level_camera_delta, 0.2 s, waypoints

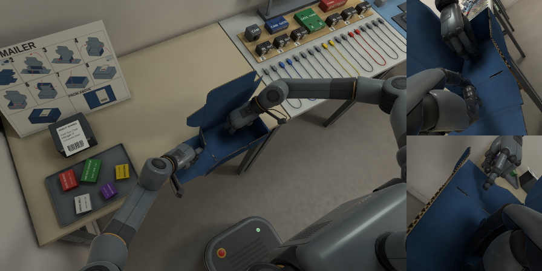R 191 922 460, -5 100 8, -92 -2 -40, 17, tips 17 32 122, 25 64 124, 6 66 124, -13 40 66. L 8 918 322, 8 99 14, -63 16 -76, 0, tips 35 -77 94, 30 -110 120, 6 -40 65, -13 -38 59. Base. Camera 1791, 6 90 42, 100 -7 0

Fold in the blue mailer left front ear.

R503508502500500499504t500497501i500502501m500500500r500500500 L499494436510476507500t499500500i500499500m500500500r500500500 B500500500
